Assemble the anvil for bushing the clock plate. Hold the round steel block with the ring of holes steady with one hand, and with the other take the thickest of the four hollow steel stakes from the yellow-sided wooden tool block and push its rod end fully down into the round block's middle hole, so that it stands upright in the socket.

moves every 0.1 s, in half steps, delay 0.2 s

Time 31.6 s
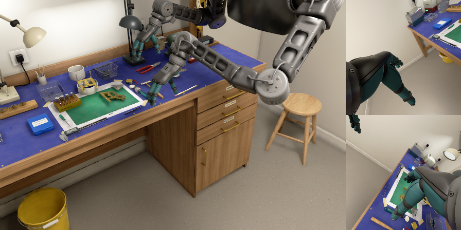C535 R466651588500600500419500442096t515488623i521606624m504606625r487607622e550630657 L485658509500600500582499558096t515512623i521394624m504394625r487393622e574626463

hold
Lm500502500
Li498500500m500519499r500511501
Li496500500m500544485r500542494
Li495500500m502555462r502563467
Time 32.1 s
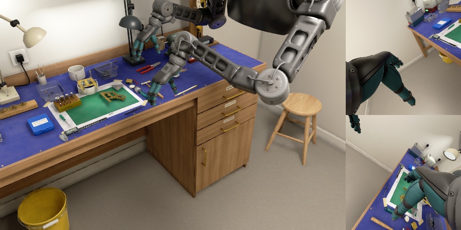C535 R466651588500600500419500442096t515488623i521606624m504606625r487607622e550630657 L485658509500600500582499558096t515512623i521394624m504400625r487396622e574626463

Lm502540457r503550448
Li498500500m502517470r502522456
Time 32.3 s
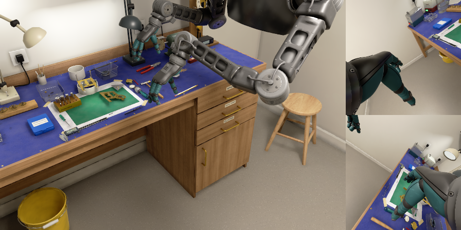C535 R466651588500600500419500442096t515488623i521606624m504606625r487607622e550630657 L485658509500600500582499558080t515512623i517394624m504440609r488438613e574626463

Lm501504487r501502478
Lm500501494r500500492
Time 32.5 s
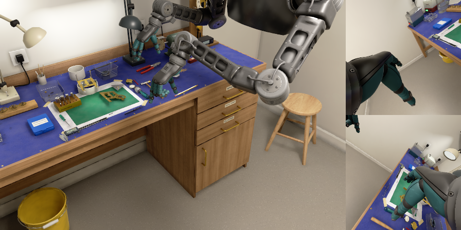C535 R466651588500600500419500442096t515488623i521606624m504606625r487607622e550630657 L485658509500600500582499558071t515512623i516396624m506456582r490460574e574626463

Lm500500495
Rm500498500 Lr500500498
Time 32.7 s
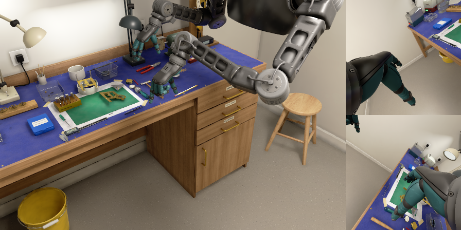C535 R466651588500600500419500442096t515488623i521606624m504606625r487607622e550630657 L485658509500600500582499558072t515512623i515395624m506457577r490460568e574626463

Ri498500500m500481499r500489501
Ri496500500m500456485r500458494
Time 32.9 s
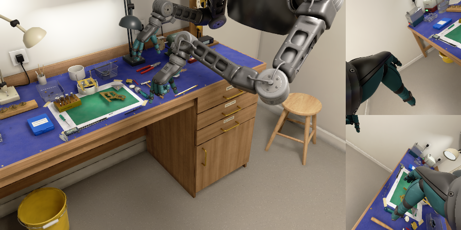C535 R466651588500600500419500442096t515488623i521606624m504606625r487607622e550630657 L485658509500600500582499558072t515512623i515394624m506457574r490460566e574626463

Ri495500500m502445462r502437467
Rm502460457r503450448
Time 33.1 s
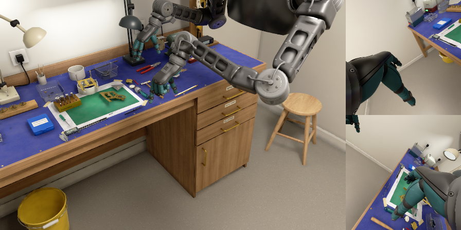C535 R466651588500600500419500442091t515488623i519605624m504583622r487589622e550630657 L485658509500600500582499558072t515512623i515394624m506457574r490460566e574626463

Ri498500500m502483470r502479458
Rr501497480
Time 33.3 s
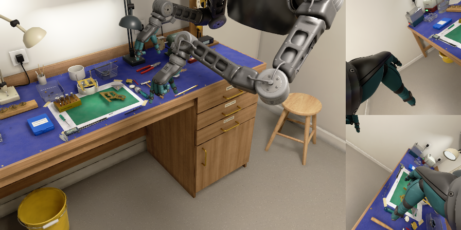C535 R466651588500600500419500442073t515488623i516605624m505547591r489543590e550630657 L485658509500600500582499558072t515512623i515394624m506457574r490460566e574626463

Rm500499494r500499493
Rt500501500i500499500m500500495r500500495 Lt500499500i500501500
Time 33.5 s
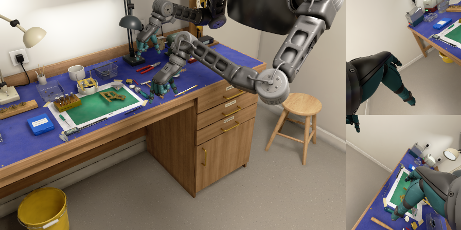C535 R466651588500600500419500442072t515488623i516605624m506544579r490540571e550630657 L485658509500600500582499558072t515512623i515394624m506457574r490460566e574626463

R501504497499500498500t500512501i500489501 L509502492t500488501i500511501
R503508493496500498500t500515501i500487501 L525504476503500501500t500488501i500513501
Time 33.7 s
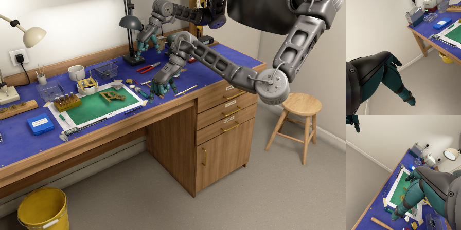C535 R466651588500600500419500442071t515488623i515605624m506543576r490539568e550630657 L485658509500600500582499558071t515512623i515395624m506457574r490460566e574626463

R507516488495498496500t500508502i500492502r500500499 L548508456505502504500t500485501i500515501
R511522483494498494500t500520501i500480501m500500497r500500497 L567510439508504504500t500487500i500514500
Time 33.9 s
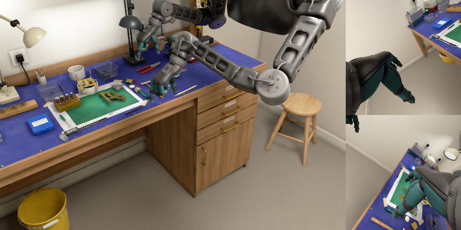C535 R466651587501600499419500442056t515498624i515595625m506544574r490540567e550630657 L487659507500600501582499558057t515503624i515405625m506457574r490460566e577626461

R513528480493498493500t500509500i500490500m500500499r500500499 L580514426508504504500t500487500i500513500e607494430
R514532474489498491500t501522498i501479498m500500498r500500498 L586514420508502504500t500487500i500512500e619482429
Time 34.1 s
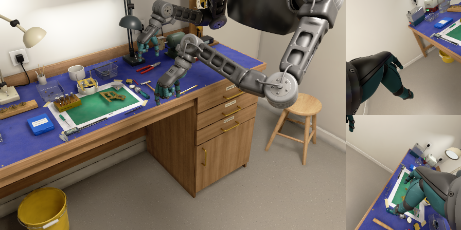C535 R467653585503600497419501441048t515504626i515589627m506544574r490540565e551631656 L493660501498600504582499557045t515495625i515413625m506457574r490460566e585627456

R515538468486498490500t500493499i500508499m500500502r500500501 L588514418509502506500t500488500i500511500e626472434
R517540467485496488500t499489500i499512500 L588514418511504505500t500491500i500505500e631460440
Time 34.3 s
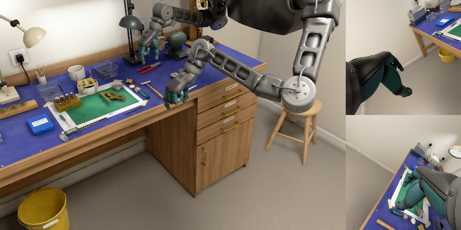C535 R468657583506600494420501440032t515514625i516578626m506544573r490540565e552631655 L502661493497600506583499556033t515487624i515421625m506457574r490460566e597625448

R519540464485496488500t499486500r500500502 L588516418509504503500t500498500i500504500e632446446
R521536462485496488500 L588514418508504504500t500498500e631432455
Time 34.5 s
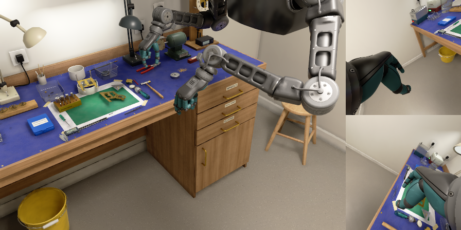C535 R470661579510599489420501440040t515509625i515585626m506544574r490540565e553633654 L511663485495599510584499555023t515480624i516427625m506457574r490460566e610622442

R521532460485496488500 L588514418509502506500t500497499i500505499e626418462
R522528457485496488500 L589516417511502505500t501485497i501516497m500500497r500500497
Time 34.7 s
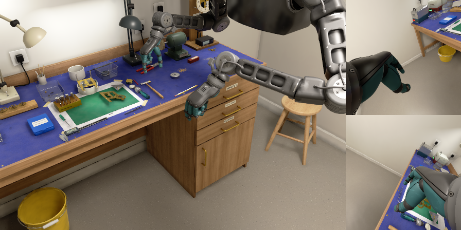C535 R472664575515598484421502438048t515504625i515590626m506544574r490540566e554633652 L519664477493599513584499554022t515480625i516428625m506457574r490460566e623615437

R522524457484498487500 L586514417511504505500t500494499i500506499m500500499r500500499
R523524459484498487500 L588514418508504504500t499503501i499495501m500500501r500500501
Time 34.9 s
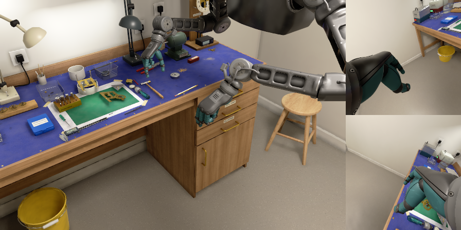C535 R475667571519596479422501437049t515503625i515590626m506544574r490540566e555634651 L528665469491598516585499553014t515475623i516434624m506457573r490460565e636606434

R524522456484496487500 L588514418509504506500t499508502
R524518456485496488500 L588514418511502505500
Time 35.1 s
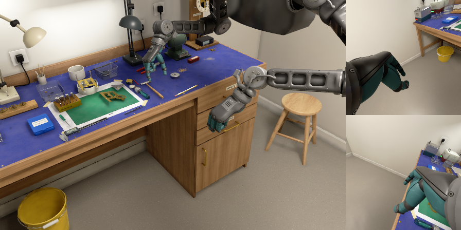C535 R477669566524594474423502436049t515503625i515590626m506544574r490540566e555636649 L537667461490598519586499552011t515472623i516435624m506457573r490460565e646595433

R522516454485496488500 L586514417511502505500
R524516456484496487500 L588514418509504506500
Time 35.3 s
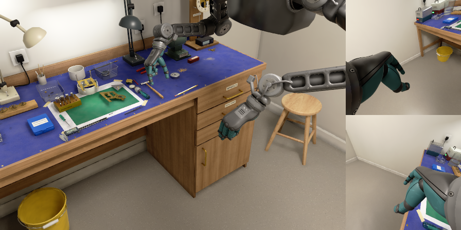C535 R480671561528591469424502435049t515503625i515590626m506544574r490540566e555637647 L546668453488597522586499551019t515477625i515429625m506457574r490460566e653583433

R524514456485496488500 L586516420509504506500
R525512455485496488500 L584516421509504503500
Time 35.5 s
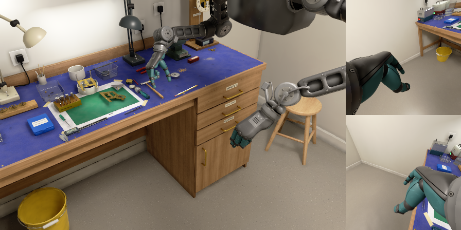C535 R483673557533588465425502434049t515503625i515590626m506544574r490540566e555638645 L554670444486596526587499550020t515478625i515429625m506457574r490460566e658573434

R521510460488498489500 L573512433509502503500
R515508471490498492500 L554508448505502504500
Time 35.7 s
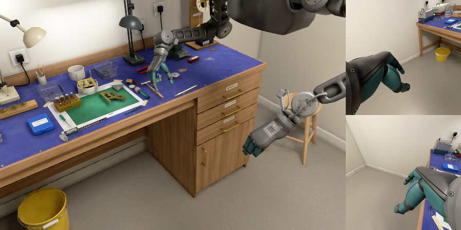C535 R485674552537584461426501433049t515503625i515590626m506544574r490540566e556639643 L563672437485595529587499549020t515478625i515429625m506457574r490460566e660566435

R510504479491498494500e505508482 L537506461502502503500
R508504483494498494500e505508485 L530506469504502502500
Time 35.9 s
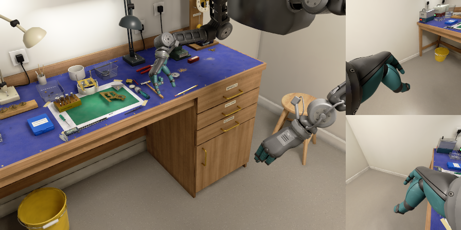C535 R487675548540582458426501432049t515503625i515590626m506544574r490540566e556640642 L569672431484594531587499548020t515478625i515429625m506457574r490460566e659561435

R510506482494500494500 L531506467504502502500
R513506477494498494500 L545508459505502504500
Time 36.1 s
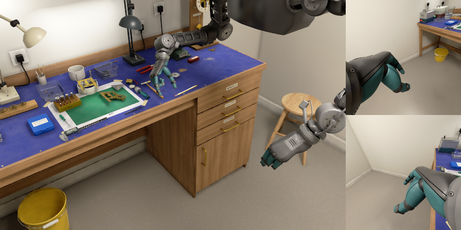C535 R488675547542580456427501432049t515503625i515590626m506544574r490540566e556641640 L572673427483593532588499548020t515478625i515429625m506457574r490460566e657558434

R516508470490498492500 L564512441508502504500
R517510465489498491500 L579514427508504504500
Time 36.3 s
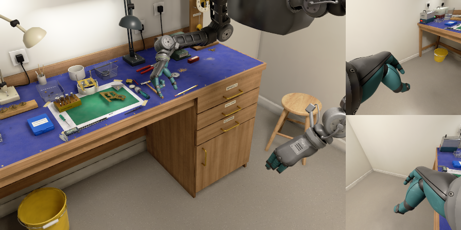C535 R489676545543578455427501432049t515503625i515590626m506544574r490540566e556641639 L576674424482593533588500547020t515478625i515429625m506457574r490460566e654555433

R515510468489498491500 L583514422509504503500
R513506477491498494500 L571512434508502504500
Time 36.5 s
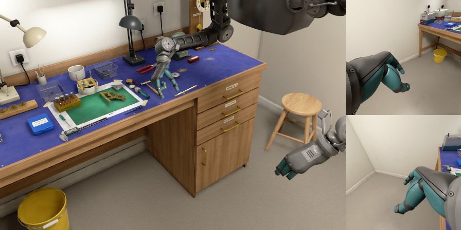C535 R491676541546575452428500431049t515503625i515590626m506544574r490540566e557642637 L584675416481591536589500546020t515478625i515429625m506457574r490460566e651553432

R510504482495498496500e493500500 L554510450507502503500
R507504488496500498500e490498507 L532508472
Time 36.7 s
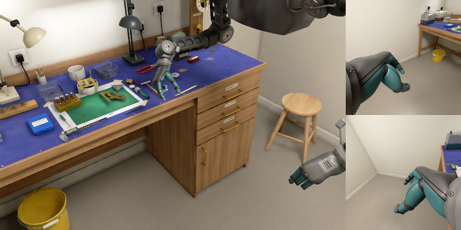C535 R493677538548572450428500430049t515503625i515590626m506544574r490540566e556642636 L592676409480590539589500546020t515478625i515429625m506457574r490460566e650555431

R501502497499500498500 L514504488
hold
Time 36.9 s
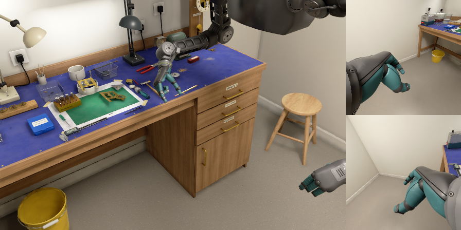C535 R494677537549571450428500430049t515503625i515590626m506544574r490540566e555642636 L596677406480589541589500545020t515478625i515429625m506457574r490460566e650557431

hold
hold
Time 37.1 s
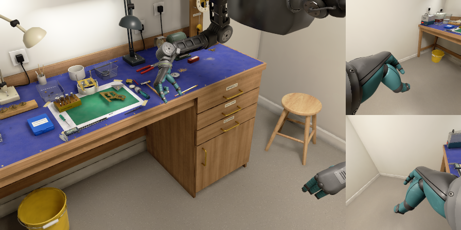C535 R494677537550571449428500430049t515503625i515590626m506544574r490540566e555642637 L596677406480589541589500545020t515478625i515429625m506457574r490460566e650557431

R500500500
B501500497
B502500492
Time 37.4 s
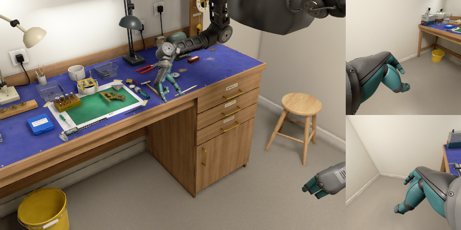C535 R494677537549571449428500430049t515503625i515590626m506544574r490540566e555642637 L596677406480589540589500545020t515478625i515429625m506457574r490460566e650557431

B503500485
B504500479
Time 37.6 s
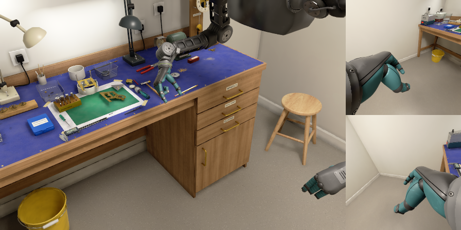C535 R493677537549571449428500431049t515503625i515590626m506544574r490540566e556642637 L595677405480589541590500544020t515478625i515429625m506457574r490460566e649557430

B506500473
B508500467
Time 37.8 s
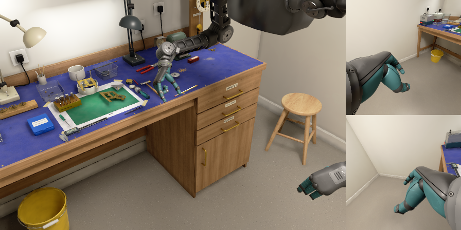C535 R492677539548571448426500433049t515503625i515590626m506544574r490540566e557642637 L590677405481589541591500542020t515478625i515429625m506457574r490460566e645557428

B510501461
B512501455
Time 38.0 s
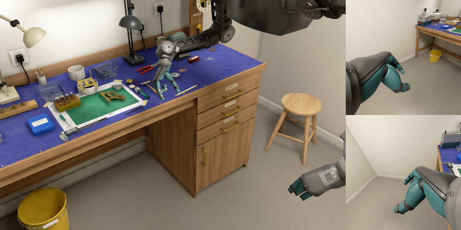C535 R490677543545571446423500436049t515503625i515590626m506544574r490540566e559642638 L582677404483589542593500538020t515478625i515429625m506457574r490460566e637557425

B513501450
B515502445
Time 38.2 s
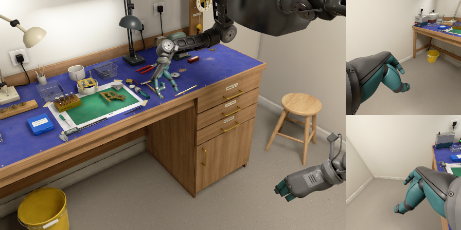C535 R488677547542571443419500441049t515503625i515590626m506544574r490540566e562642638 L571677403486589543595500532020t515478625i515429625m506457574r490460566e627557420

B517503440
B519504435
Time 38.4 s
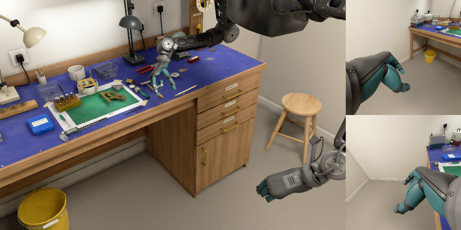C535 R484677553537571440415500447049t515503625i515590626m506544574r490540566e566642637 L557677403489589544597500525020t515478625i515429625m506457574r490460566e615557416

B520506430
B522507426
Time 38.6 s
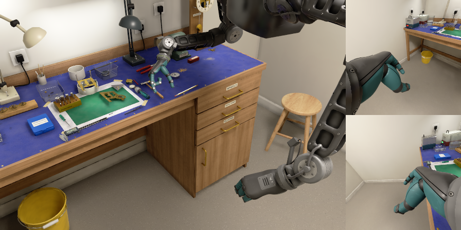C535 R481677559532571437411500455049t515503625i515590626m506544574r490540566e570642636 L540677404493589545599500516020t515478625i515429625m506457574r490460566e599557411

B524508423
B525511419
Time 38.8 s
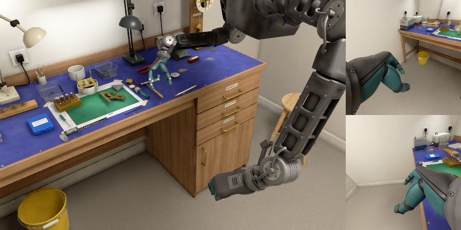C535 R479677566525571434407500464049t515503625i515590626m506544574r490540566e575642634 L521677405498589545600500506020t515478625i515429625m506457574r490460566e580557407

B525513416
B526515414
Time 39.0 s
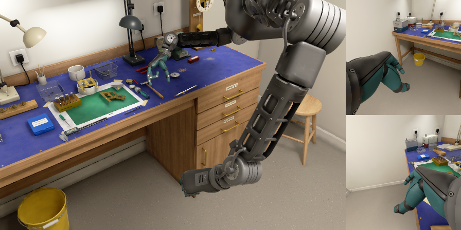C535 R477677574518571432403500475049t515503625i515590626m506544574r490540566e580642630 L501677410503589545600500494020t515478625i515429625m506457574r490460566e560557404

B527517412
B527520410
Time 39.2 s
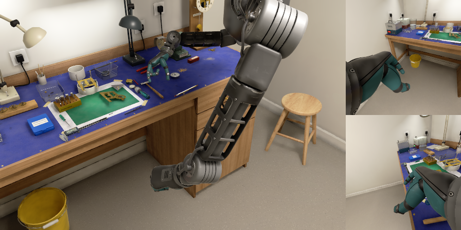C535 R476677582509571430401500487049t515503625i515590626m506544574r490540566e585642625 L480677416508589545598500482020t515478625i515429625m506457574r490460566e538557403

B526522409
B525524408
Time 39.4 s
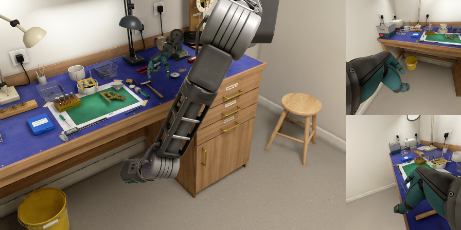C535 R476677589500571429400500500049t515503625i515590626m506544574r490540566e590642618 L459677423514589543595500470020t515478625i515429625m506457574r490460566e515557404

B523526407
B522528407
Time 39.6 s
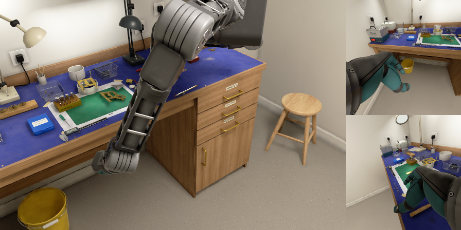C535 R477677595491571430401500512049t515503625i515590626m506544574r490540566e594642609 L439677433519589541591500458020t515478625i515429625m506457574r490460566e492557407

B520528408
B518529409
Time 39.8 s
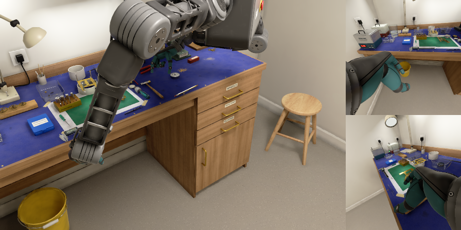C535 R480677600482571432403500525049t515503625i515590626m506544574r490540566e597642599 L421677445524589538585500447020t515478625i515429625m506457574r490460566e470557412

R500500500 B515529410
B513529412
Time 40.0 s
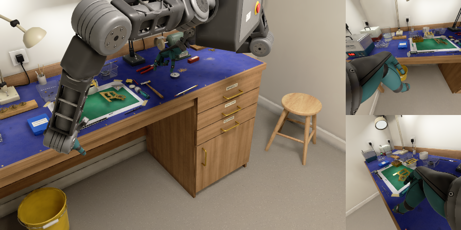C535 R483677605473571434407500538049t515503625i515590626m506544574r490540566e600642589 L405677458529589535577500436020t515478625i515429625m506457574r490460566e449557419

B510528414
B508528417
